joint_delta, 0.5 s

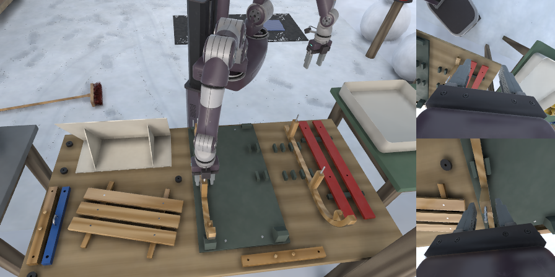R joints 80 45 25 85 1 25 -21, 132 -602 134, 0 0 -100, 86 50 1, 44. L joints -10 6 30 111 0 32 -36, 373 136 290, 1 0 -100, 72 69 1, 64. Torso joints 794. Base. Camera 345 -1122 994, -25 62 -74, 91 40 3

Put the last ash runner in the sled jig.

R430383484573491565578506 L499500500499500501501500 B500500500
